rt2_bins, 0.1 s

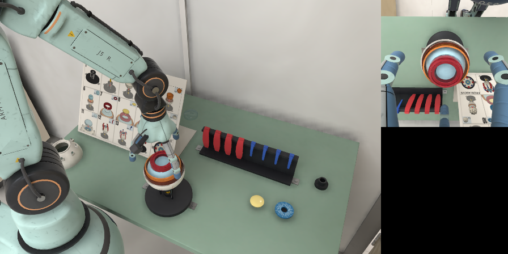R 225 -148 997, 0 -1 -100, 50 87 -1, 142, tips 0 -80 147, 69 40 147, -68 39 147. Base. Camera -224 -506 1646, 62 36 -70, 45 -89 -6

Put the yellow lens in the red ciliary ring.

0 131 117 131 128 129 126 38 128 128 128 127 127 128 129 127 128 128 128 128
